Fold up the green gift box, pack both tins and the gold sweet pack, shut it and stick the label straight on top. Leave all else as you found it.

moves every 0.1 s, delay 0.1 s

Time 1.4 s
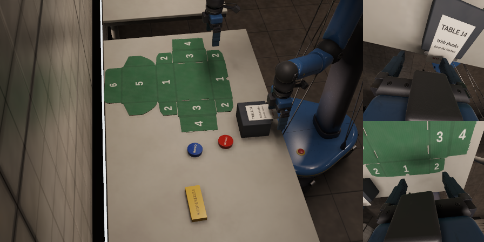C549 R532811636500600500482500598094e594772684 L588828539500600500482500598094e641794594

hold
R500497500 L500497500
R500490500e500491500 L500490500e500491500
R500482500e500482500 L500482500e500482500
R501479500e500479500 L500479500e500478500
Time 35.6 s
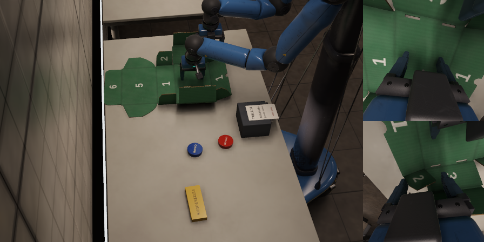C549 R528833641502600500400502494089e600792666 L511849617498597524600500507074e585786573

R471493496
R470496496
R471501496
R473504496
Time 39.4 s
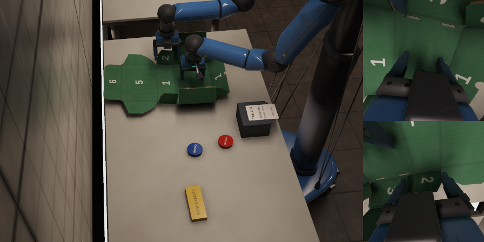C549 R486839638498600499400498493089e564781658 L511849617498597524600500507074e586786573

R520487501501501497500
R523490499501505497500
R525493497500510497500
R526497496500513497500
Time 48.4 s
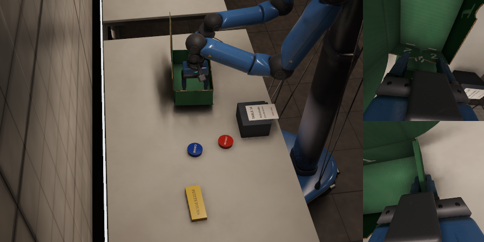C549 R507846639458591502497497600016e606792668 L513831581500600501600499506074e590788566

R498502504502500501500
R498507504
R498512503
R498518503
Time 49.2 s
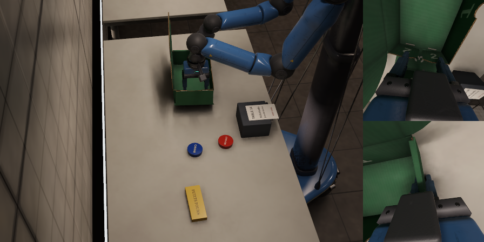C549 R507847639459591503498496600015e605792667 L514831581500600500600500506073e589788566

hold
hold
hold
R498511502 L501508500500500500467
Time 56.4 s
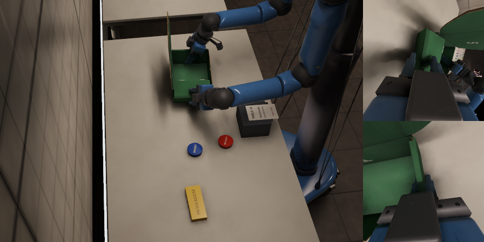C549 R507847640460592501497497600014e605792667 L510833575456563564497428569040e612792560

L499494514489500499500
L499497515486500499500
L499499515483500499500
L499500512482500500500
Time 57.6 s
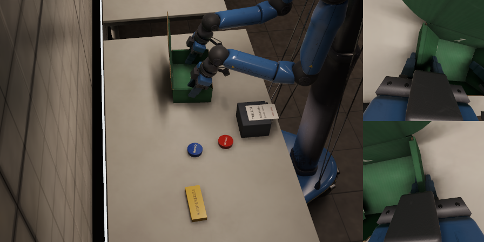C549 R507847640460592502497497600014e605792667 L509840585458590508496489599040e611792562

L500515500497500500500
L500508500499500500500
L500503500
hold
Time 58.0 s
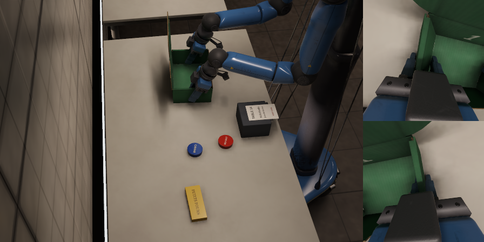C549 R507847640460592502497497600014e605792667 L509845585458591504496493600041e611792562

hold
L499502490494500500490
L498503483489500499490
L498502488492500499471
L499502494
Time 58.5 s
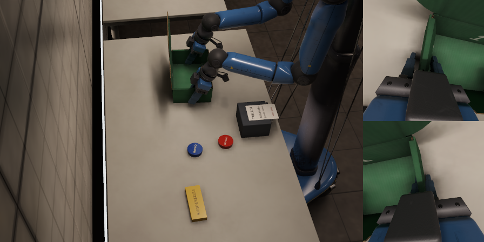C549 R506847640460592501498497600015e604792667 L509846581459591496496502600042e610792563

L501503496
hold
L501504495
L500506497
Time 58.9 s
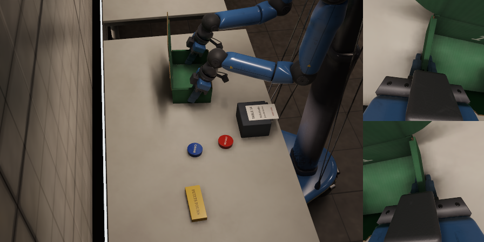C549 R506847640460592502497497600014e604792667 L509845580458591497497502600015e610792562

L500511498
L500517498
L501521497
L501523497
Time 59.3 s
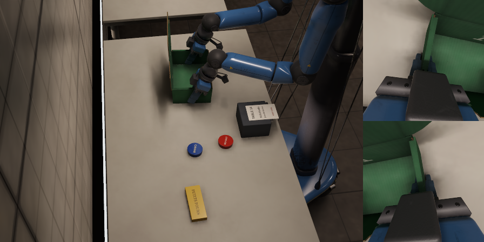C549 R507847640460592501498497600014e604792667 L509847581459591497497502600015e610791563

L501523496
hold
L500521496
hold
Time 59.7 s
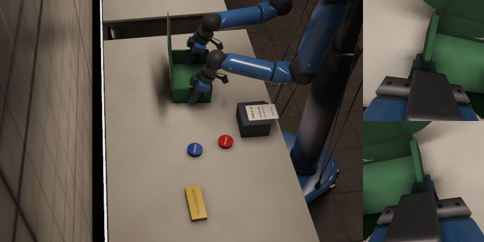C549 R507847640460592502498497600014e604792667 L509848581460592497497502600015e609791563

L500520496498499502510
L499520496498499502507
L499519497
hold
L499518497
hold
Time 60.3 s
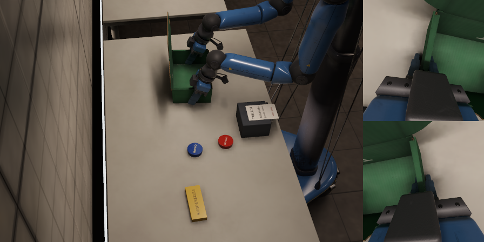C549 R507847640460592502498497600014e604792667 L509848580461592497497502600022e609792563

L499518498498499503500
hold
hold
L499518498499499503486
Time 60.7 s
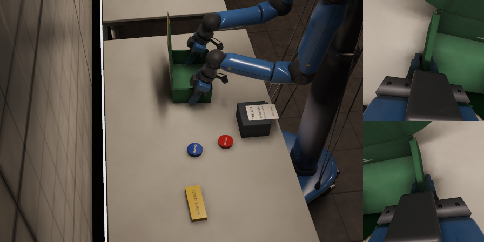C549 R507847640460592502498497600014e604792667 L509848580462592496497503600022e609792563

hold
L498518498
hold
hold
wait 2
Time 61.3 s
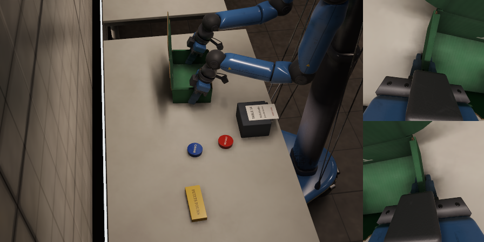C549 R507847640460592502498497600014e604792667 L509848581462592497497502600014e608792563

hold
L498519497497499504510
L498520497497499504505
hold
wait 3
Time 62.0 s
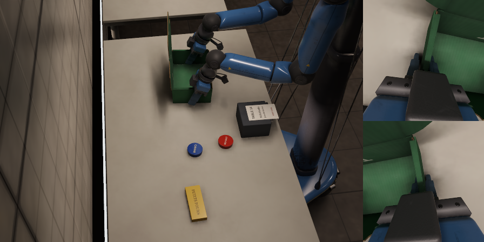C549 R507847640460592502498497600014e604792667 L509848580462592496497503600022e608792563

hold
hold
L498520498499499504488
hold
hold
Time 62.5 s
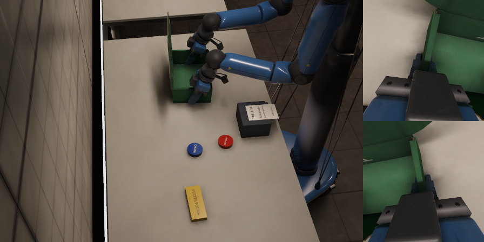C549 R507847640460592502498497600014e604792667 L509848581461592497497502600014e608792563

hold
hold
hold
L497502500500500500500
hold
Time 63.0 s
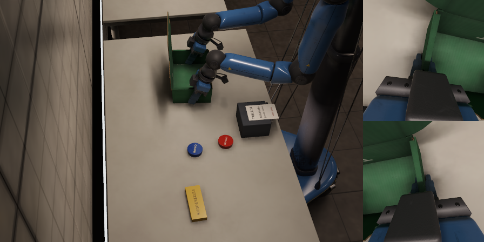C549 R507847640460592502498497600014e604792667 L510848581463593498497501600014e608792563

hold
hold
hold
L500500500500500500500
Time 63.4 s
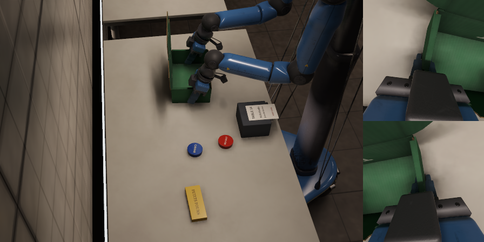C549 R506847640460592502498497600014e604792667 L509848581463593498498501600013e608792563

hold
hold
hold
L500501500499500501511
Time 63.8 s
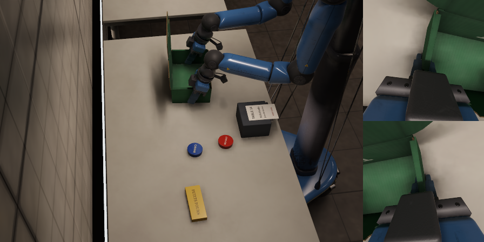C549 R506847640460592502498497600014e604792667 L509848581464593499498501600013e608792563

L500509498498499503500
L500518496497498505500
L501521495496498505500
hold
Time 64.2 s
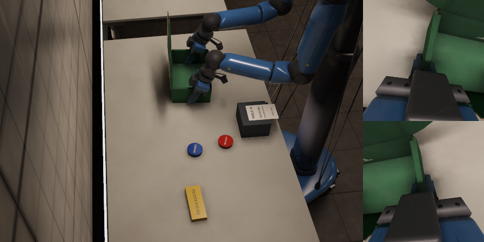C549 R507847640460592502498497600014e604792667 L508848581461592497497502600024e608791563

hold
hold
hold
R498511500503501502540 L501519498499501504540
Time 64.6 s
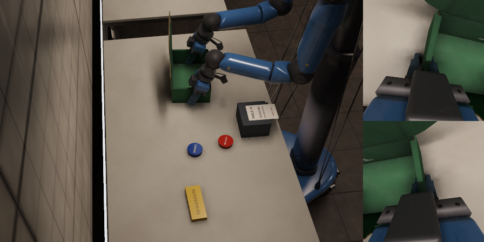C549 R507847640460592502498497600014e604792667 L509848580462592495497504600024e608791563

R498519501504501504540 L501519498499503504540
R499521501503501502540 L501520498500502504540
R500520501502501501540 L501519498500500503536
R499510499500501502540 L501510499501500503500
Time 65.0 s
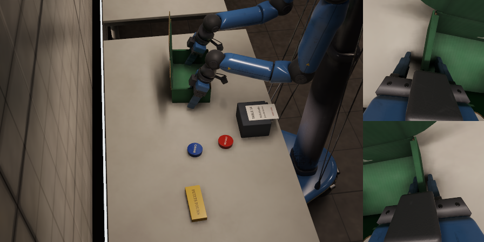C549 R507848640459591503499496600038e604792667 L508848581461592497499503600064e607791563

R499497498499501503540 L502497500503500504500
R502477498499501504536 L505478500503500504500
R506458498499501504500 L508459500502500504500
R512451499499501503500 L513451501
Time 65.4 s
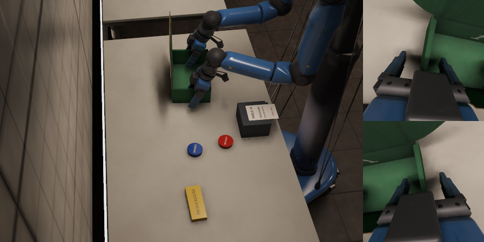C549 R507838639458591501499498600088e607792668 L510839581460592500499500600088e612792562

R515455502 L514455499501499502500
R516471509500499501500 L509472487502494500500
R518488516500498500500 L502488473503488499500
R525494525500498500500 L500494458504482498500
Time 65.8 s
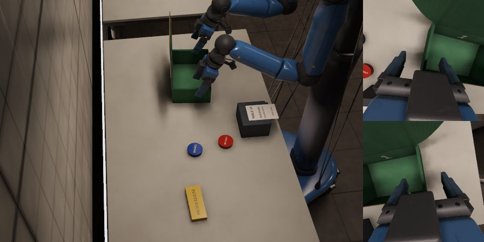C549 R516825643457590500498499600088e613792671 L515825575459591499490497599088e614792561

R533492531500497500500 L502494447504477497500
R537491534500497500500 L505497442504475497500
R537491533500497500500 L506500442505474498500
R531492527501497500500 L505504442505474498500
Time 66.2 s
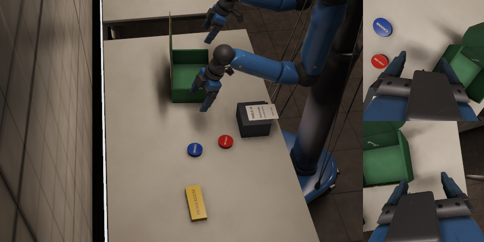C549 R531821658457590498494499600088e632788673 L516824551465593492455490589088e613792561

R522495519501498500500 L504508442504475497500
R510499510 L503511443504475497500
R502501503 L503511443505474497500
L504511442505474497500
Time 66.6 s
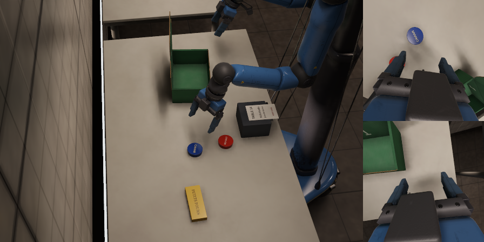C549 R537819663457590498492499600088e639786671 L518828525473595487424487564088e607791558

L504510443504475497500
R500500500 L505509443504475497500
L505509444505474497500
L504509444505474497500
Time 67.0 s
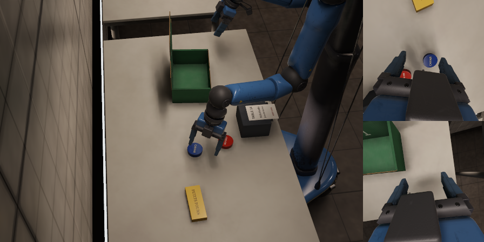C549 R537819663457590498492499600088e639786671 L520832500482597486405487529088e597789549

L504509444504475497500
L504509444504475498500
L504509446504476498500
L504507455504480498500
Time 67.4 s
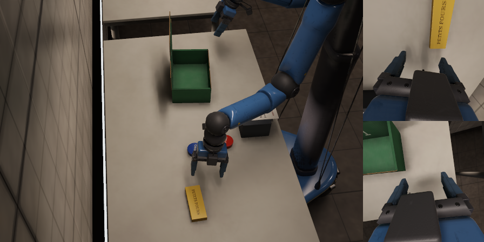C549 R537819663457590498492499600088e639786671 L521836476491599488401490491088e587783535

L503504467503485498500
L501502483501492499500
hold
L500499501
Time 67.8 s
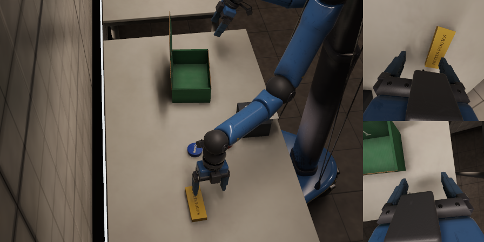C549 R537819663457590498492498600088e639786671 L522837466494599490403492476088e583779528

hold
hold
hold
R501499500
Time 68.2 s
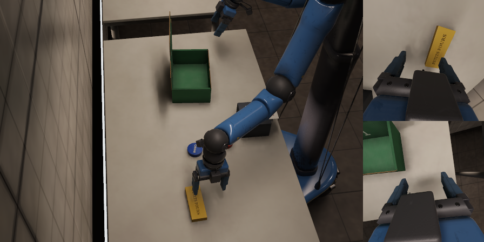C549 R537819663457590498492498600088e639786671 L522837467494599490403492477088e583779528

R502498500
hold
hold
hold
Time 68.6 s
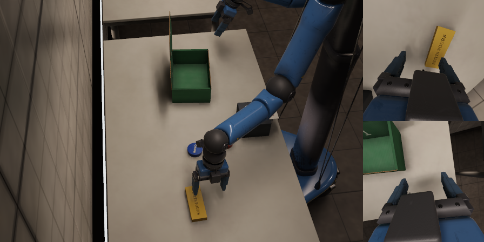C549 R537819663457590498492498600088e640786671 L522837467494599490403492477088e583779528

B500504496
B499513488
B497524480
B496530476
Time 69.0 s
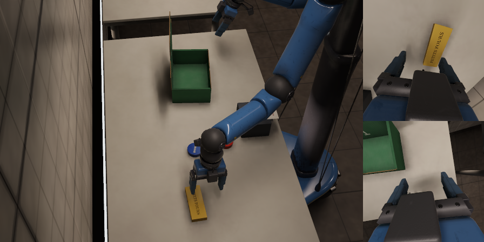C549 R539819662457590499495499600088e642786666 L518837466494599490402492480088e581779525

B497528478
B498518485
L500500501
hold
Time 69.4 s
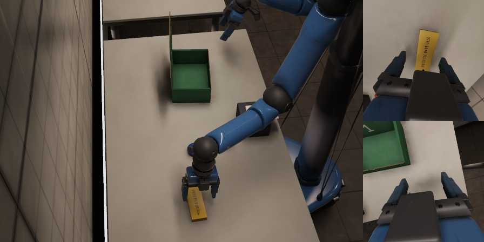C549 R544818654457590502500497600088e647786657 L513838460493599491402492484088e578779519

hold
hold
hold
hold
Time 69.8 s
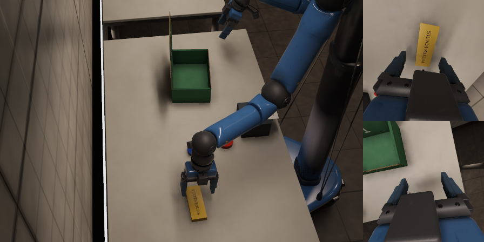C549 R543819659457590501500499600088e646786658 L513837464494599490402492485088e578779520

hold
hold
hold
hold
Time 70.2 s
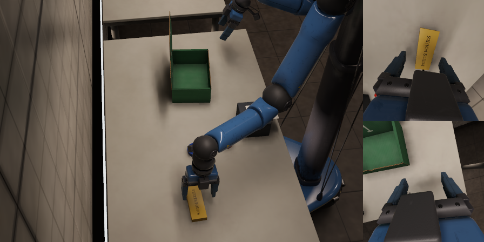C549 R543819656457590502500498600088e646786657 L513838462494599491402492484088e578779519

R496500504495504498500
R493498502489509495500
R489497501484514492500
R485497503480517490500
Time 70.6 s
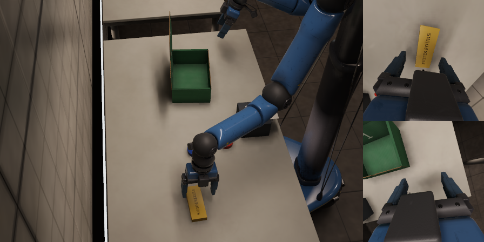C549 R541818658463592493513513598088e638789655 L513837463493599490402492484088e578779519

R483497505478518489500
R484497506478518489500
R484497506478518490500
R484496505479517490500
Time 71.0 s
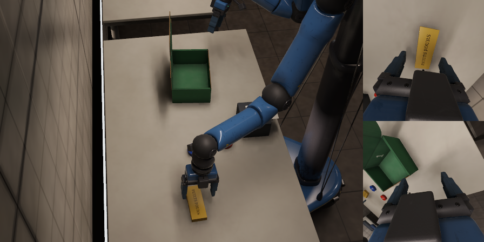C549 R533817660473591470543540581088e621792655 L513837463494599490402492484088e578779519

R484495504479518489500
R483494504478518489500
R483494504478518490500
R482494505479518490500
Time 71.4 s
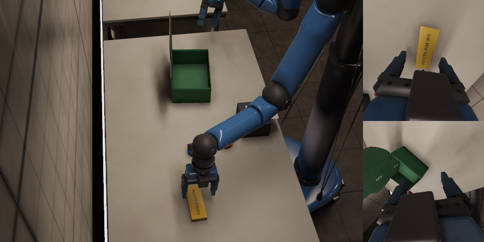C549 R526815662475582448569553549088e608792660 L513837463494599491402492484088e578779519

R482495506479518490500
R482494506478518490500
R482494506478518490500
R481494506479518490500
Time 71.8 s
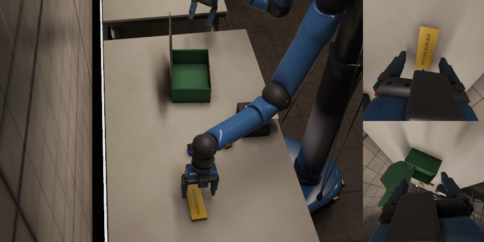C549 R518812665470565430586550510088e601791665 L513837463494599490402492484088e578779519

R481493506479518490500
R481493507479518489500
R480493508479518489500
R480494508479518490500
